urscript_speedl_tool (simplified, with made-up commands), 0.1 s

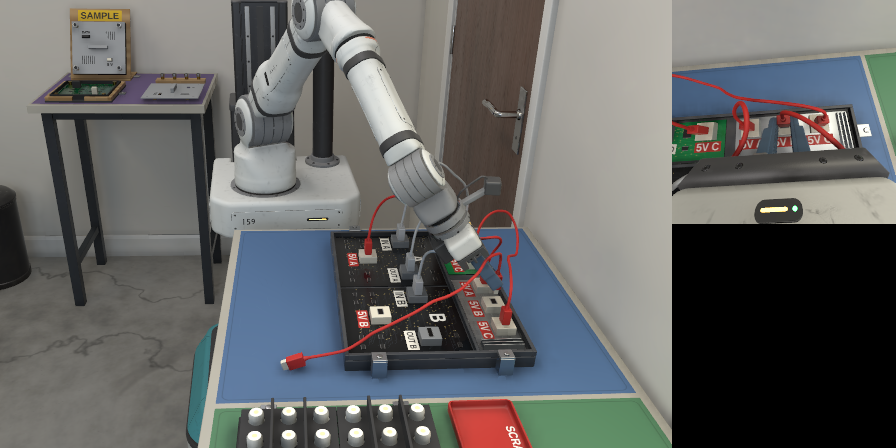R 266 557 947, 62 79 3, 6 -1 -100, 17. Base. Camera 1460, 1 44 90, 100 -2 0

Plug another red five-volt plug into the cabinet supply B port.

speedl(in_tool([-0.003, -0.002, 0.007, 0.00, 0.00, 0.00]), a=5)
rq_move(255)
set_base([0.000, 0.000, 0.00])
